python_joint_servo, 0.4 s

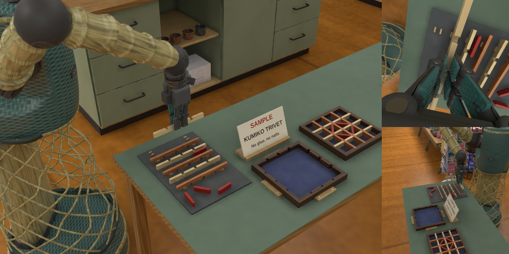R joints 140 38 33 125 -66 -54 21, 599 -200 117, 1 0 -100, 62 -78 0, 7. Torso joints 621. Base. Camera 747 -1398 982, -7 80 -59, 100 7 -3
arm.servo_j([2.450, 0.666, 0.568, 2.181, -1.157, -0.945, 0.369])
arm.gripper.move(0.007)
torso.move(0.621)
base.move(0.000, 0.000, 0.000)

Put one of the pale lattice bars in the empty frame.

arm.servo_j([2.419, 0.660, 0.627, 1.965, -1.053, -1.060, 0.189])
arm.gripper.move(0.000)
base.move(0.000, 0.000, -0.001)
